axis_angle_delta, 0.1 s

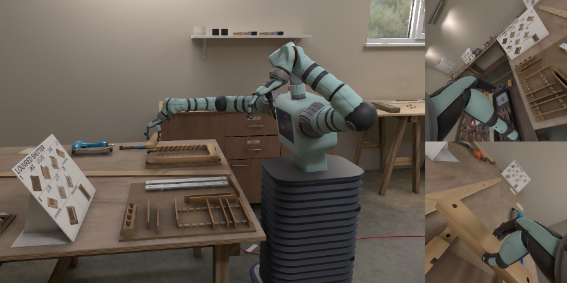R 696 -371 929, 0 0 -100, 98 -20 0, 32, tips 13 17 104, 20 61 105, 5 61 105. L 341 371 1201, 0 0 -100, -94 -34 0, 81, tips 13 10 103, 18 -89 104, 3 -90 105. Base. Camera 694 1484 1441, -16 -95 -28, -99 17 0

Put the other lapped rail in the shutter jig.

right position: 0.1 0.1 0.0; rotation: -0.99 0.11 -0.01 0.1; gripper: 1.7; thumb: 0.1 1.9 -0.5; index: -0.1 -1.0 -0.2; middle: 0.0 -0.9 -0.3
left position: 0.1 0.1 -0.1; rotation: -0.96 0.28 -0.06 0.1
base: -0.4 -2.9 -1.2
